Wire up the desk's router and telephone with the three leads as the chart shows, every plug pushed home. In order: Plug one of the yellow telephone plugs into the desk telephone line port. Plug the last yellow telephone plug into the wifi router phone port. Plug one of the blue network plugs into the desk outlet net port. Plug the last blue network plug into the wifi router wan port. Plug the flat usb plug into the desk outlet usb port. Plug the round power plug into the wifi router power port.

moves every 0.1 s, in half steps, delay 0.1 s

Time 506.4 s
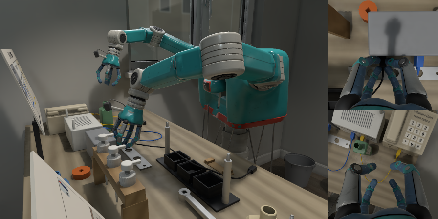C515 R434538511478594474487524596045t500471623i529500624m500529623r471500623e488483584 L467573419466592479408472528015t500515623i518500623m500487622r488500623e535504382

L504500502
L504500502
L504498502t500498499i494499498m499504498r506499497
Li494499497m499504498r506499497
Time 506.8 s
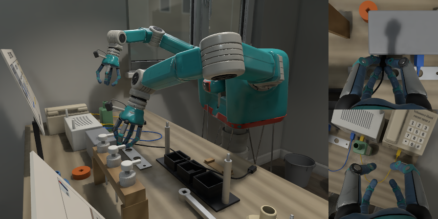C515 R434538511478594474487524596045t500471623i529500624m500529623r471500623e488483584 L467573419465591479408471528014t500515623i518500623m500488622r488500623e536504381

Lt500497498i493499497m499505498r507499496
Li495499497m499504498r506499497
L504496502t500499499i498500499m500501499r502500499
L506496503t500501500i501500500m500499500r499500500
L506494503t500503500i502500500m500497500r497500500
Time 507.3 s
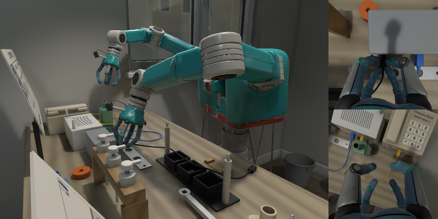C515 R434538511478594474487524596045t500471623i529500624m500529623r471500623e488483584 L467573419465591479408471528014t500515622i518500623m500488622r489500622e536504381

L506492503t500505501i504500501m500495501r495500501
L507486505t500507501i507500501m500492501r490500501
L510478506t500512500i512500500m500486501r484500500
L515456505502506499500t500510500i509500500m500487501r486500500
